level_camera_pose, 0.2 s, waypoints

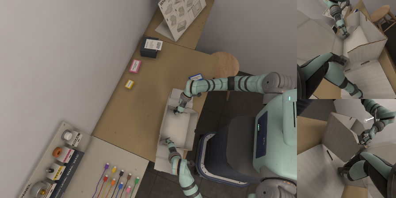R 84 1135 374, -40 91 12, -28 0 -96, 0, tips 13 34 104, 17 44 105, 4 44 105. L 40 1121 135, -13 99 1, 22 4 -97, 81, tips 13 10 103, 18 -90 104, 3 -88 106. Base. Camera 1977, -7 93 37, 100 8 0
R521784343460591512472500404000t500500500i500500500m500500500 L510780284487599501522504403081t500500500i500500500m500500500 B500500500

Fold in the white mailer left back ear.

R521785344461591511472500404000t508527486i499482490m500492496 L509781290482598502532508406081t500499501m501497499
